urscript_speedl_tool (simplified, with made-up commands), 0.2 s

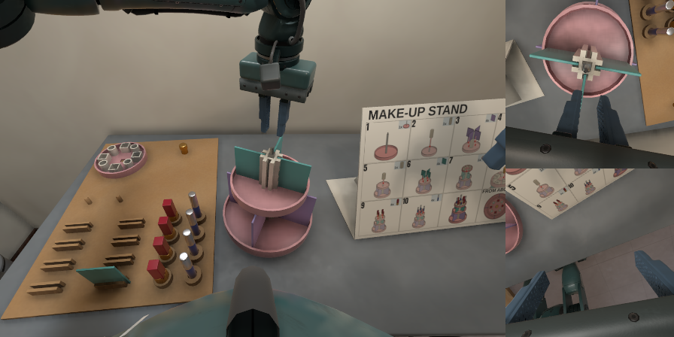R 351 179 191, 1 100 -1, 99 -1 -16, 110. L 38 245 360, 1 100 2, -91 0 41, 21. Base. Camera 499, 0 70 71, 100 0 0

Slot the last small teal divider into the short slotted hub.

right: speedl(in_tool([0.000, 0.000, 0.000, 0.00, 0.00, 0.00]), a=5)
right: rq_move(0)
left: speedl(in_tool([0.165, 0.107, 0.017, 0.03, -0.15, 0.54]), a=5)
left: rq_move(206)
set_base([0.000, 0.000, 0.00])
